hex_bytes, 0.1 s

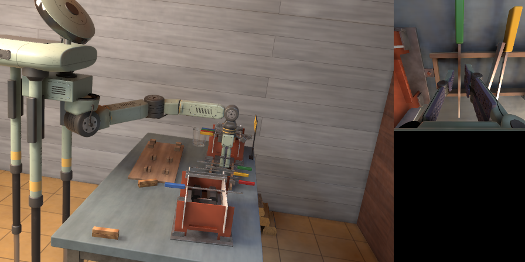R 205 624 1782, 0 100 0, -14 0 -99, 22. Base. Camera 659, 3 26 96, 99 -11 0

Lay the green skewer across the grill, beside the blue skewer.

7FA7FA817800800800FFF800800800
